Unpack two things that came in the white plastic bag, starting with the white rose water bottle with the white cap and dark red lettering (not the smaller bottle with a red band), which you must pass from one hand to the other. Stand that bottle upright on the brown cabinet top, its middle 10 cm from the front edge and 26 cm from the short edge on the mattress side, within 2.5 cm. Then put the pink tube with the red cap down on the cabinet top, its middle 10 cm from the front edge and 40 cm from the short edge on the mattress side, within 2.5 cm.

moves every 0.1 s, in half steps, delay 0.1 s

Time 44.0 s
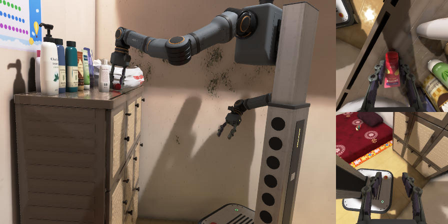C509 R586582581449567446427500569055e665509558 L441518535486599497416486447035e509479485

hold
hold
hold
L504496500
L506486500
L508472500
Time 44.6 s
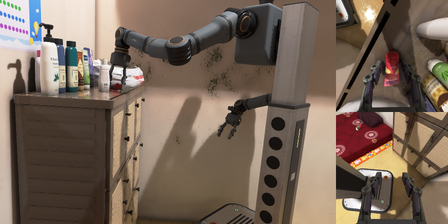C509 R586582581449567446427500569055e665510558 L441518535486599497416486447051e509479485

L512448499
L518428499
L530408498
L544400498
L552404497
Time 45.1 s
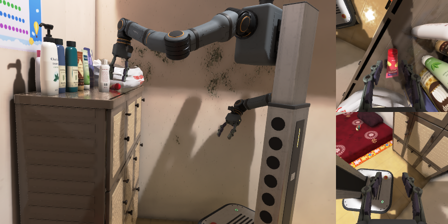C509 R586582581449567446427500569055e665510558 L444506535486599497416486447051e507473482

L550416495
L540438496
L528458496
L516478499
hold
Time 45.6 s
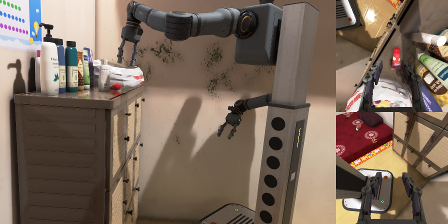C509 R586582581449567446427500569055e665510558 L453489534485599497416486447051e507457474

hold
hold
hold
hold
hold
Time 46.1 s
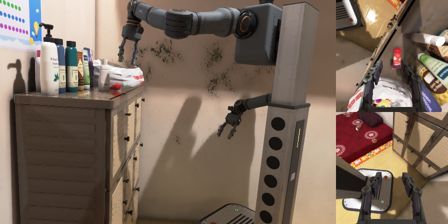C509 R586582581449567446427500569055e665510558 L453488534486599497416486447051e507456473

hold
hold
hold
hold
hold
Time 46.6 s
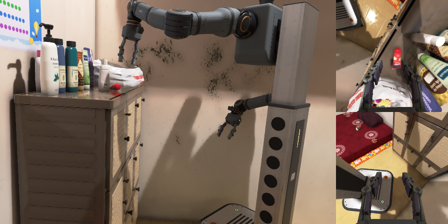C509 R586582581449567446427500569055e665510558 L453488534486599497416486447051e507456473

done
